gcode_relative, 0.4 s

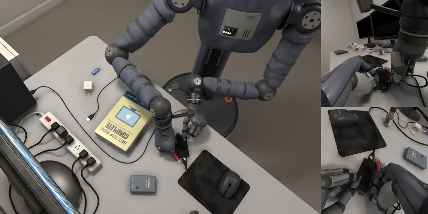R 468 -166 2, -33 19 -93, 94 16 -30, 0, tips 17 35 107, 19 55 109, 6 44 66, -10 42 58, -21 41 53. L 449 -119 24, 64 -25 -73, -72 -52 -46, 0, tips 16 -45 120, 18 -55 126, 7 -44 68, -10 -42 60, -21 -40 54. Base. Camera 880 -230 1028, -48 0 -88, -14 99 7

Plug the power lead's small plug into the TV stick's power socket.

T1 G91 G1 X0.3 Y2.2 Z-0.8 A0.8 B0.9 C2.4 S0.0
T1 M100 (thumb) 0.0 3.1 -1.4
T1 M100 (index) 0.3 -1.8 -1.3
T1 M100 (middle) 0.0 -0.1 -1.7
T1 M100 (ring) -0.9 1.1 -1.5
T1 M100 (little) -0.4 -0.1 -1.1
T2 M100 (thumb) 0.1 0.9 0.1
